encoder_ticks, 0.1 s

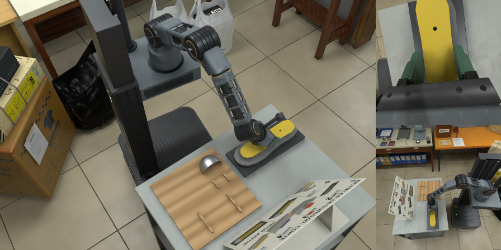R joints 81 58 79 53 57 56, 270 -518 79, 66 9 -75, 14 -99 0, 55. Torso joints 518. Base. Camera -309 -1135 1301, 21 54 -81, 90 -43 -5
2967,2707,2942,2646,2691,2683,55,518,0,0,2048

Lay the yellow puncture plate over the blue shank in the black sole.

2966,2715,2936,2650,2687,2678,42,518,0,0,2048
